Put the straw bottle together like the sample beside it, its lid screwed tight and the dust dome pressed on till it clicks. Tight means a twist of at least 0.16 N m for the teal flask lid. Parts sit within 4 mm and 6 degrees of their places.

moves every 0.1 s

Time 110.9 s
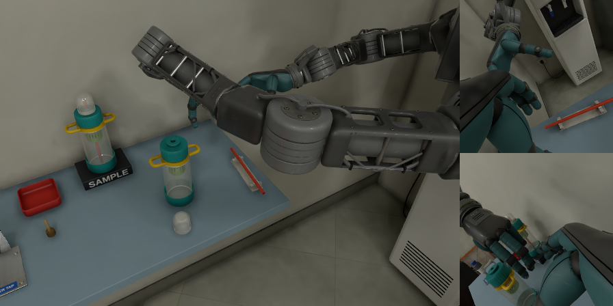C540 R506627457450534420415500553096t515488623i521606624m504606625r487606621e607635550 L483630448500600500416500446062t515492624i524415625m506415626r490460566e522588375

R541470518500502500500e523486525 L529534528500509500500
R540472517499502500500e523487521 L527535526500508500500
R534476514499502500500e520488518 L521530520500507500500
R526481510500501500500 L514524513500505500500
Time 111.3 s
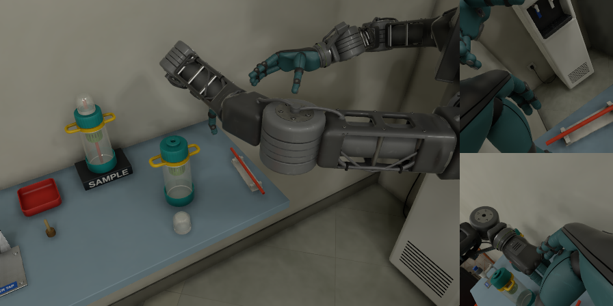C540 R524615465447534422417501556096t515488623i521606624m504606625r487606621e616629559 L495645460500600500410500457062t515492625i524415625m506415626r490460566e522593380

R515489505 L507514507
R505495502500500500500
R500499500 L500500500
hold
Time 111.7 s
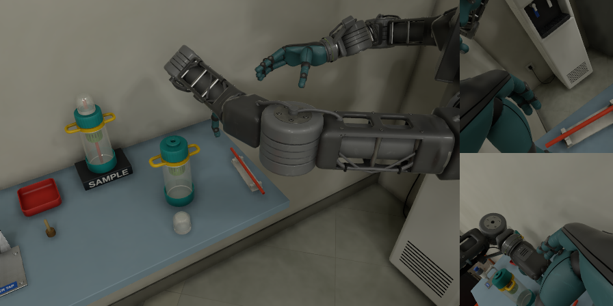C540 R527613466447534422417500556096t515488623i521606624m504606625r487606621e619627561 L496648461500600500409500458062t515492625i524415625m506415626r490460566e522595381

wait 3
R499500500
hold
hold
L501508503500501500500t500498500i500502500m500503500
L502517506t500489500i500512500m500512500
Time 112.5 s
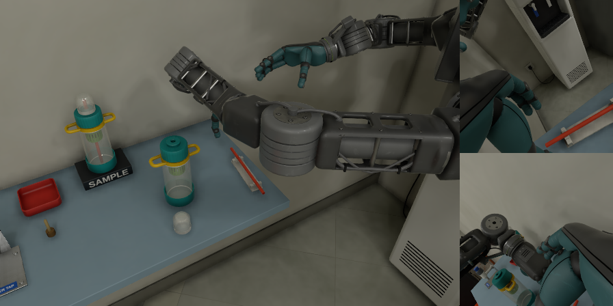C540 R526613465447534422417500556096t515488623i521606624m504606625r487606621e619627561 L496650462500600500409500459059t515490625i524416625m506417626r490460566e522596381

L503524509t500489500i500512500m500512500
L503527510t500489500i500512500m500513500
L502529509t500490500i500508500m500506500e501511512
L502528507t500491500m500506500e501510510
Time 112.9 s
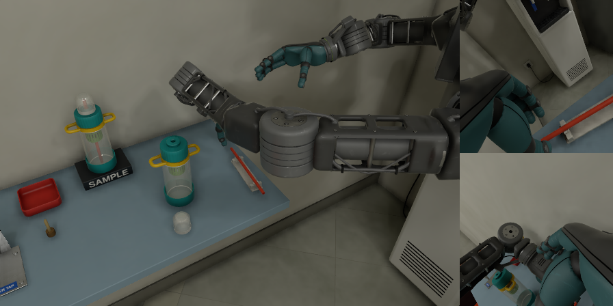C540 R526613466447534422417500556096t515488623i521606624m504606625r487606621e619627561 L497662466500600500409500459030t515476625i524431626m506431626r490460566e522601386

L501524504t500496500i500505500m500504500e501509507
L501518502i500502500m500502500
L500509500t500495498i499504499m500504498r500500498
Lt500498500i500501500m500501500r500501500
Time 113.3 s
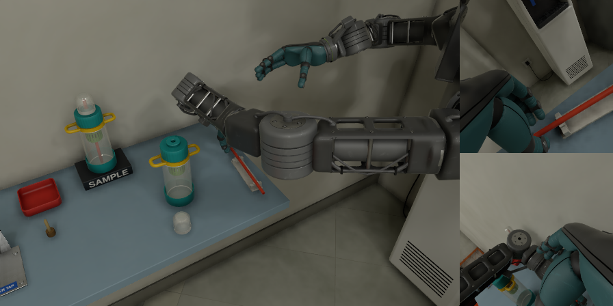C540 R526613466447534422417500556096t515488623i521606624m504606625r487606621e619627561 L498668467500600500409500459021t515471624i523435625m506435625r490460565e522604388

Lr500500501
Lr500500501
L500500500m500501500
L500503500500501500500t500495499i499503499m500503499r500500499
L501506500t500494500i500505500m500505500r501500500
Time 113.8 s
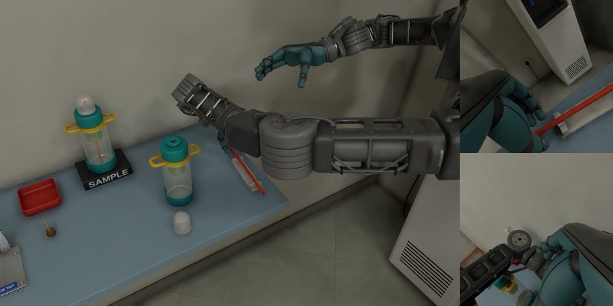C540 R526613466447534422417500556096t515488623i521606624m504606625r487606621e619627561 L498669467500600500409500459018t515469624i523437625m506437625r490460566e522604388

L501507501i500505500m500505500r500500501
L500506501t500496500i500504500m500505500r500500501
Lt500495500i500505500m500505500
L500501500t500495500i500505500m500505500
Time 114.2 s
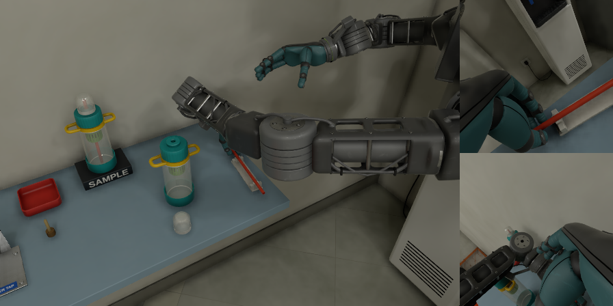C540 R526613466447534422417500556096t515488623i521606624m504606625r487606621e619627561 L498671467500600500409500459006t515464625i524442626m506443626r490460567e523606388

Lt500495500i500505500m500505500
Lt500498499i500501499m500501499r500500499
Lt501493497i499502499m500503498r500500498
Lr500500497
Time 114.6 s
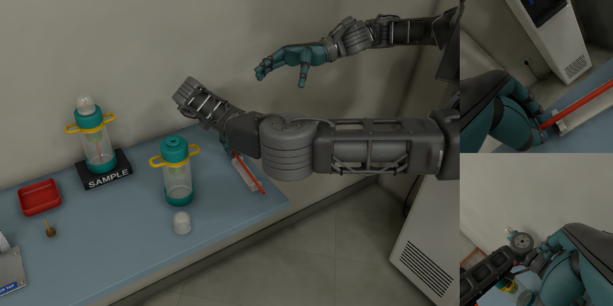C540 R526613466447534422417500556096t515488623i521606624m504606625r487606621e619627561 L498671467500600500409500459004t515463624i524443625m507444625r490460565e523606388

Lt500493498i499503499r500500497
Lr500500497
L500498500
L500484500r500500497
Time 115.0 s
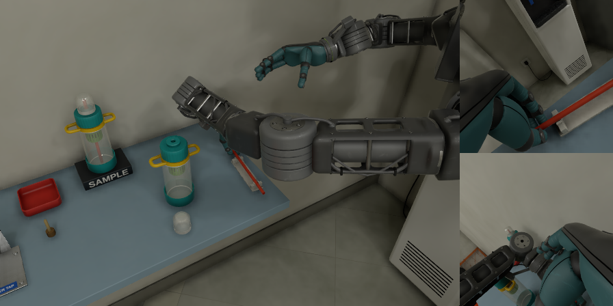C540 R526613466447534422417500556096t515488623i521606624m504606625r487606621e619627561 L498670467500600500409500459004t515463624i523444625m507444625r490460562e523606388

L500468500
L499453500e498478493
L499447500501499501500t501493498r500499499e497473493
L500449499504497502500e498475485
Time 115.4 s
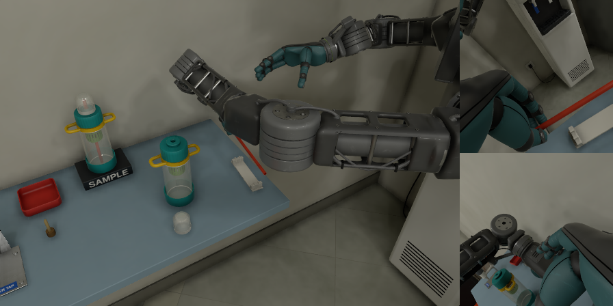C540 R526613466447534422417500556096t515488623i521606624m504606625r487606621e619628561 L498650467498600501409499459004t515463624i523444625m507444625r490459559e522597385

L501456498507494503500
L501463495510491505500
L500467493513489507500
L498470490514488508500
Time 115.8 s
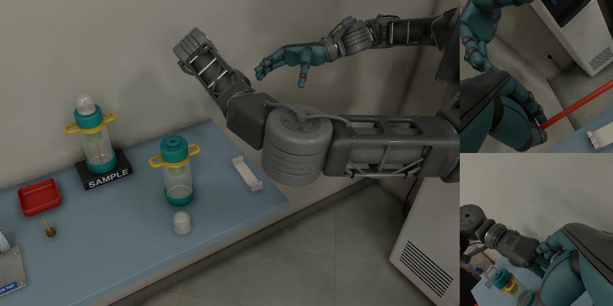C540 R526613466447534422417500556096t515488623i521606624m504606625r487606621e618628561 L497634465488598516416499446004t515463624i523444625m507444625r490459559e522591371

L497471489513488508500
L497471488513488509500e510492457
L497472487513489509500e512491459
L496473486512489510500
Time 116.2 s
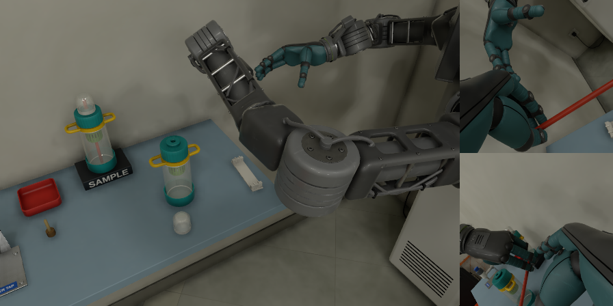C540 R526613466447534422417500556096t515488623i521606624m504606625r487606621e619627561 L495623461473592529425499434004t515463624i523444625m507444625r490459559e526588353

L495474485511488511500
L495474484511488511500
L495475483511489511500
L494477482510489512500
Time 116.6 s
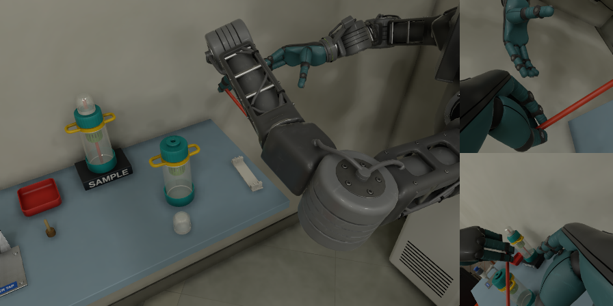C540 R526613466447534422417500556096t515488623i521606624m504606625r487606621e619627561 L492610453451578537439500421004t515463624i523444625m507444625r490459559e533587338

L494477482509488513500
L494478482509488513500
L493479482508489513500
L492480481507489514500
